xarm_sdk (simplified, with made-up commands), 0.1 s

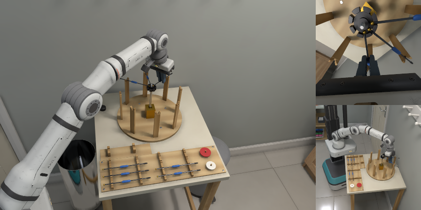R 750 287 164, 23 7 -97, -46 88 -5, 7. Camera 235 -482 880, 40 61 -69, 87 -50 6
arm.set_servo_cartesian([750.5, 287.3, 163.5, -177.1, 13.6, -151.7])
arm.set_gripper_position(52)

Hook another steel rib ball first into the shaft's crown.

arm.set_servo_cartesian([750.1, 287.5, 161.1, -177.4, 12.4, -151.8])
arm.set_gripper_position(152)
